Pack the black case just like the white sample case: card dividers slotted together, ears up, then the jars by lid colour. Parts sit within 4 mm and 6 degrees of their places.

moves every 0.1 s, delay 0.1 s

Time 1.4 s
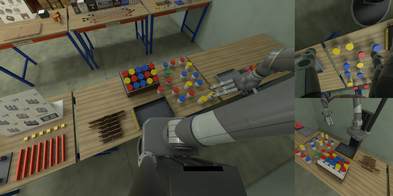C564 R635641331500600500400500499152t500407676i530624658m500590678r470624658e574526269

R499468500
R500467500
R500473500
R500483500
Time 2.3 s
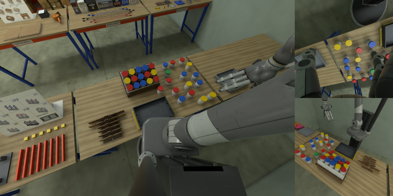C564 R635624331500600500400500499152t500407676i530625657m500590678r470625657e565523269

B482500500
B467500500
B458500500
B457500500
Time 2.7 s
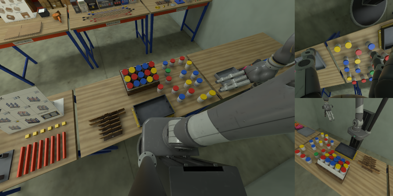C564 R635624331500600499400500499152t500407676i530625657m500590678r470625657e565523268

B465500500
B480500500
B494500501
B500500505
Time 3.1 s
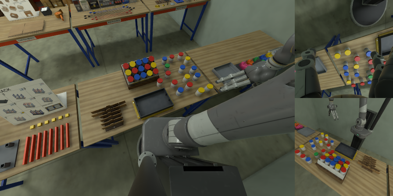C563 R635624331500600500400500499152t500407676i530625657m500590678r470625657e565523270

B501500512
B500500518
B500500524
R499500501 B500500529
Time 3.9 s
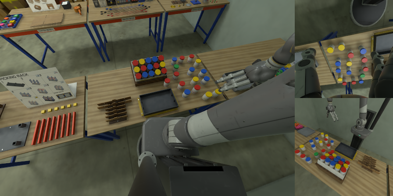C564 R635624331500600500400500499152t500407676i530625657m500590678r470625657e565523269

B500500556
B500500560
B500500563
B500500566
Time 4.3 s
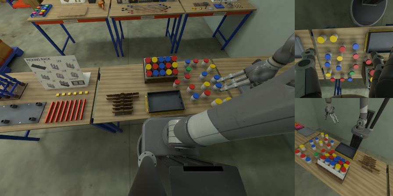C564 R635624331500600500400500499152t500407676i530625657m500590678r470625657e565523269

B500500571
B500500574
B500500576
R499500500 B500500578
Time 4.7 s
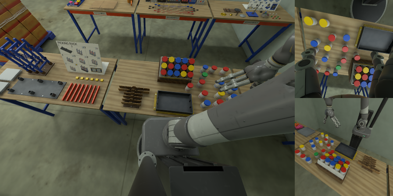C564 R635624331500600500400500499152t500407676i530625657m500590678r470625657e565523269

B500500580
B500500582
B500500582
R500500500 B500500582
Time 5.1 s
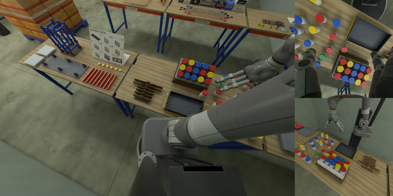C564 R635624331500600500400500499152t500407676i530625657m500590678r470625657e565523269

B500500583
B500500583
B500500582
B500500581
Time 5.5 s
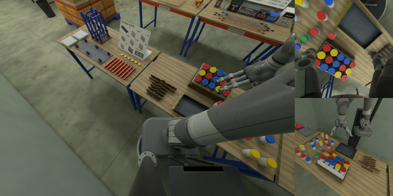C564 R635624332500600500400500499152t500407676i530625657m500590678r470625657e565523269

B500500579
B500500577
B500500575
B500500571
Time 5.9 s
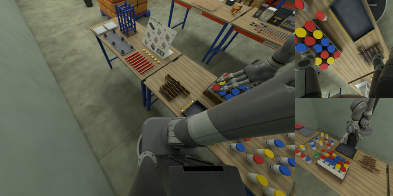C564 R635624332500600500400500499152t500407676i530625657m500590678r470625657e565523269

B500500568
B500500564
B500500561
B500500556
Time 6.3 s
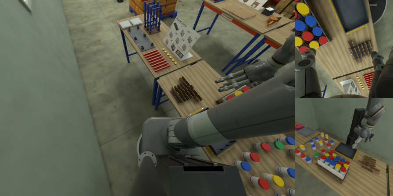C564 R635624332500600500400500499152t500407676i530625657m500590678r470625657e565523269

B500500551
R501500499 B500500547
B500500542
B500500536
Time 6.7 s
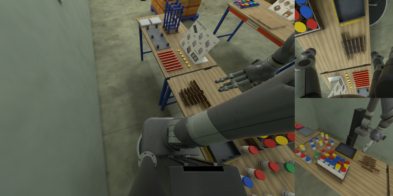C564 R635624331500600500400500499152t500407676i530625657m500590678r470625657e565523269

B500500531
B500500526
B500500520
B500500513
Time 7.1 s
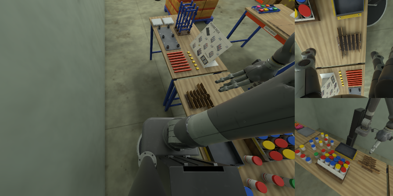C564 R635624331500600500400500499152t500407676i530625657m500590678r470625657e565523269

R501500499 B500500507
B498500502
B491500500
B480500500
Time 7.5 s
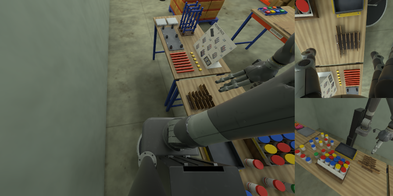C564 R635624331500600500400500499152t500407676i530625657m500590678r470625657e565523269

B469500500
B459500500
B450500500
B444500500
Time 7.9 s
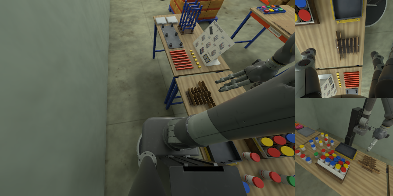C564 R635624331500600500400500499152t500407676i530625657m500590678r470625657e565523269

B440500499
B436500500
B436500500
B438500500
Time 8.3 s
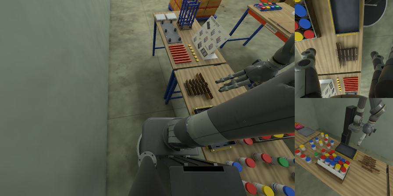C564 R635624331500600500400500499152t500407676i530625657m500590678r470625657e565523269

B443500500
B449500500
B458500500
B467500500
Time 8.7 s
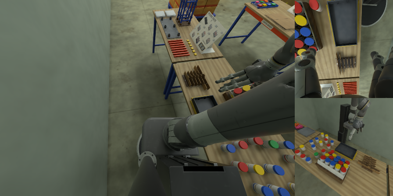C564 R635624331500600500400500499152t500407676i530625657m500590678r470625657e565523269

B478500500
B489500500
B498500496
B501500488
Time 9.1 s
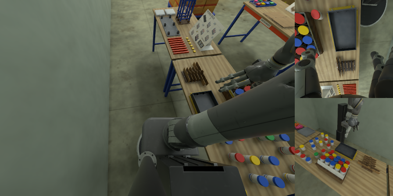C564 R635624331500600500400500499152t500407676i530625657m500590678r470625657e565523270

B501500477
B500500467
B500500457
B500500448
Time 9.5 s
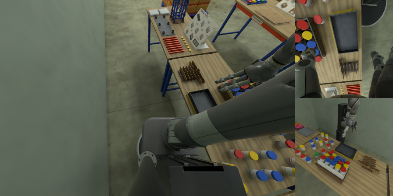C564 R635624331500600500400500499152t500407676i530625657m500590678r470625657e565523269

R501500500 B500500441
B500500435
B500500430
R500500499 B500500426
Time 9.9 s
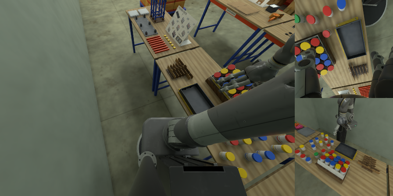C564 R635624331500600500400500499152t500407676i530625657m500590678r470625657e566523269

B500500424
B500500423
B500500424
B500500426
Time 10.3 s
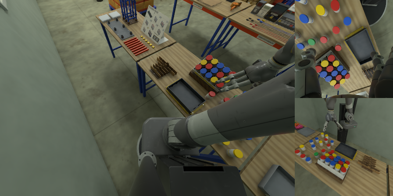C564 R636624331500600500400500499152t500407676i530625657m500590678r470625657e565523269

B500500431
B500500437
B500500443
B500500451
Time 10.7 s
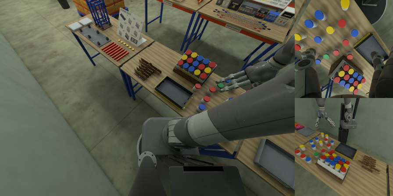C564 R636624331500600500400500499152t500407676i530625657m500590678r470625657e565523269

R499499501 B500500459
B500500469
B500500480
B500500491
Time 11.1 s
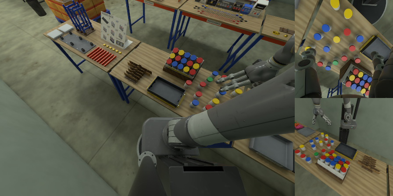C564 R635624331500600500400500499152t500407676i530625657m500590678r470625657e565523269

R499500501
hold
hold
hold
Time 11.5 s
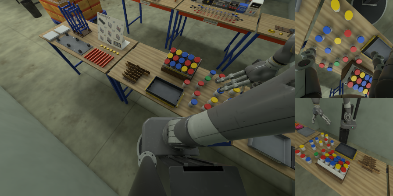C564 R635624331500600500400500499152t500407676i530625657m500590678r470625657e565523269

R495502503500502500500t500506500m500494500
R488504508500504500500t500512500m500488500
R478507516499508500500t500511500m500489500
R470510523499512500500t500510499m500490499
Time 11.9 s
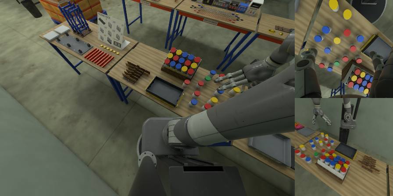C564 R633625333500600500400500502147t500414677i530625657m500583679r470625657e564523270

R464513527499514500500t500508499m500490499
R460514529499514500500t500507500m500489500
R460514529499515500500t500506500m500488500
R460514530500516501500t500507500m500488500
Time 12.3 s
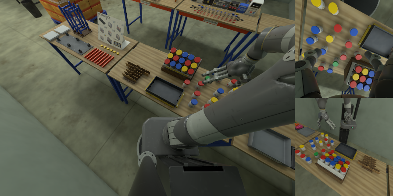C564 R617630344500600498403501523122t500425676i530625657m500570678r470625657e562522274

R459515530500515501500t500507500m500488500
R459515530500515501500t500508499m500488500
R460514530500515501500t500508499m500488500
R460514529500515501500t500509500m500488500e511506517
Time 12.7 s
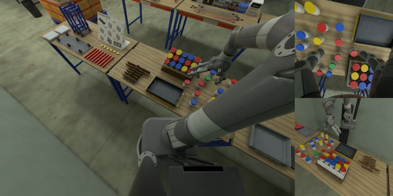C564 R599637358499600497411501546100t500432676i530625657m500555678r470625657e564523279

R459514529500515501500t500509500m500488500
R460514530500516501500t500510500m500488500
R459514530500515501500t500510500m500488500
R459515530500515501500t500510500m500488500
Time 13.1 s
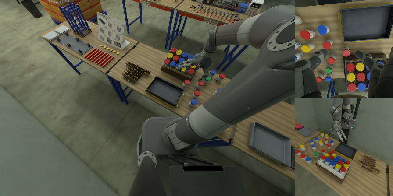C564 R580644371497600496425501566075t500442676i530625657m500540678r470625657e568527289

R459515530500516501500t500512500m500488500
R460514530500515501500t500512500m500488500
R460514530501515501500t500512500m500488500
R460514529501516501500t500512500m500495500
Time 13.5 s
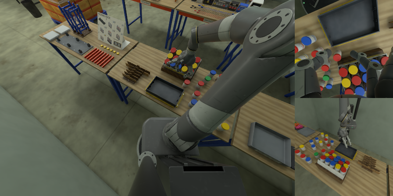C564 R562650384495600495443501582048t500455676i530625657m500526678r470625657e569532302

R459514529500515501500t500512500m500495500
R460514530500515501500t500512500m500496500e494517530
R460514530501515501500t500512500
R460514529501515502500t500512500m500498500
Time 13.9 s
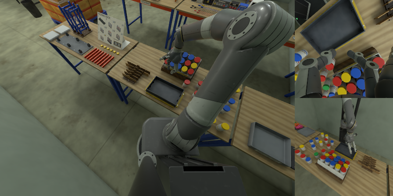C564 R544657398493600496465502594027t500468676i530625657m500518678r470625657e566539317

R460514529501515502500t500503499i500499500m500495498r500499500
R460514530501516501500t500508497i500496503m500485494r500496503
R460514530501516501500t500502499i500501500m500499499r500501500
R460514530502515501500t500508498i500498502m500493497r500498502
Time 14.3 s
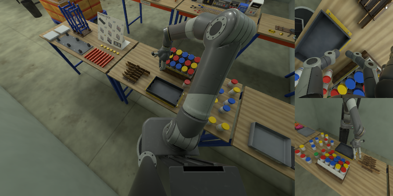C564 R525663411491600497489501599011t500477675i530623658m500511676r470623658e559547330

R460514530502515501500t500500501i500502498m500509503r500502498
R460514530501515501500i500501500m500502501r500501500
R460514530501515501500t500504499i500496504m500494498r500496504
R460514530502515501500t500499501i500501499m500501501r500501499e475527521
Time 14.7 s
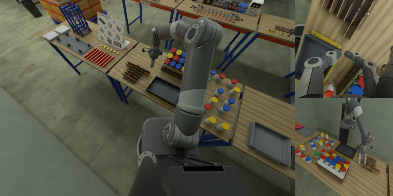C564 R507670424489599500513501599008t500481675i530624658m500512676r470624658e547558342

R460514530502513501500t500504499i500497502m500497499r500497502
R461515530502511501500t500499501i500503497m500508503r500503497
R462516529502511501500t500499501m500507502
R465515527502512501500i500505496r500505496
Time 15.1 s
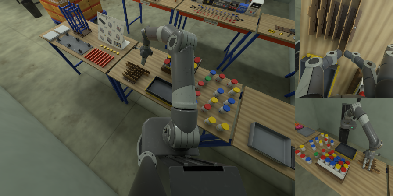C564 R488677437489599503533501594004t500483675i530618663m500510676r470618663e534572351

R473513522502512501500i500505496r500505496
R482511516502511501500i500504496r500504496
R490507509502508501500i500502498r500502498
R496503504501505501500i500503497r500503497
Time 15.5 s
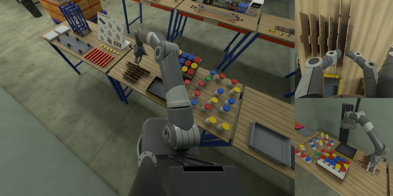C564 R475683447489599506549501587012t500481676i530623659m500516678r470623659e522587356

R500502502
R500502502
R500501501
hold
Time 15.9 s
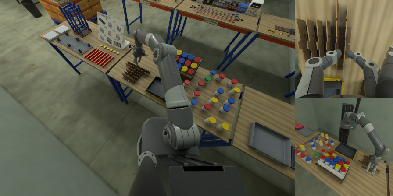C564 R474685448488599507553500585012t500481676i530622659m500516678r470622659e520589356

hold
hold
R500505501
R500510503
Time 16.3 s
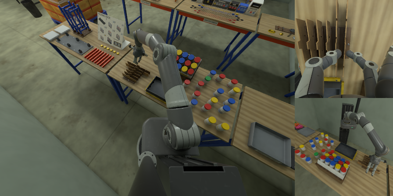C564 R474685448488599507553500585012t500481676i530622659m500516678r470622659e521589356

R500515504
R500517504
R500517503501501500500
R500516502t500504500i500502498m500496500r500502498
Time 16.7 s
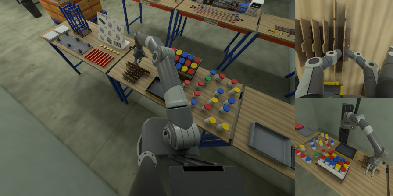C564 R474691450488599507553500585012t500481676i530622659m500516678r470622659e519594357

R500512501
R500510500t500505500m500495500
R500505500t500505500m500495500
R500501500t500504500m500495500
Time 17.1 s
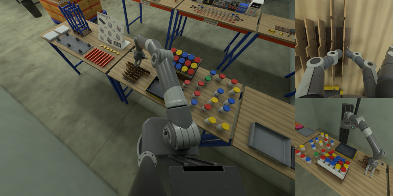C564 R474697450488599508554500584005t500485676i530622660m500513678r470621660e519598358

Rt500505500m500495500
Rt500506497i500502498m500490495r500502498
Rt500512494i500498501m500480490r500498501
Rt500517491i500495504m500472484r500495504
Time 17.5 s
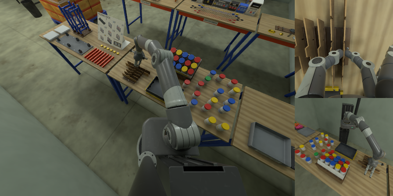C564 R474697450488599508554500584000t500488676i530621660m500510679r470621660e519598358

R500499500i500493505r500493505
R501493500t500517492i500495504r500495504
R502485498i500497502r500497502
R508474492i500499500r500499500
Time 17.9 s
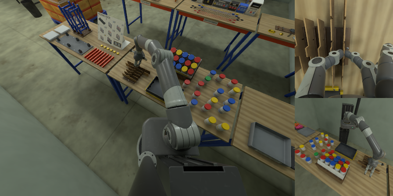C564 R474696450488599508554500584000t500489675i530610669m500509677r470610669e519597358

R514467485
R523469478500500499500i500496502r500496502e525452487
R530477470i500493504r500493504
R535486465500500498500i500492504r500492504
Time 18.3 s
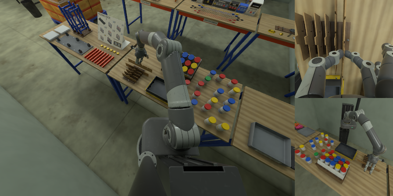C564 R480684444489599509554499584000t500489675i530608670m500509677r470607670e526580354

R537492463
R537497462500500499500i500495503r500495502
R538499462500500499500i500494502r500495502
R539500461499500498500
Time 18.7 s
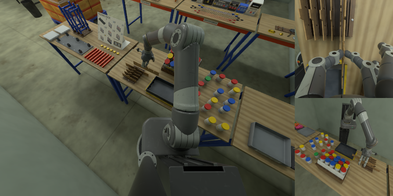C564 R496679428491599511554496584000t500489675i530599674m500509677r470599674e539560344

R539500461
R539500462500500499500
R539500462500500499500e520479475
R539500462500500498500e519481475
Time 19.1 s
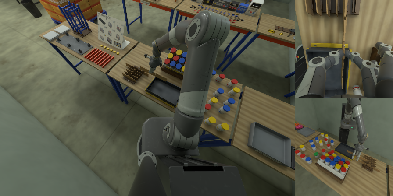C564 R514679411492599511554494584000t500489675i530594676m500509677r470595676e547547333

R539501462
R538501462
R538502462500500499500
R534504467
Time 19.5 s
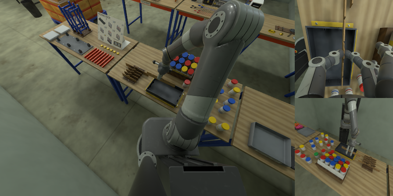C564 R532680394494599512553493584000t500489675i530594676m500509677r470595676e556539321

R528506473500500498500
R519507481
R510506489
R505505495
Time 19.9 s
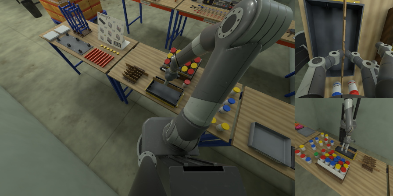C564 R544682381496599513553491584000t500489675i530594676m500509677r470595676e559535314

R502504499
R500502500
hold
hold
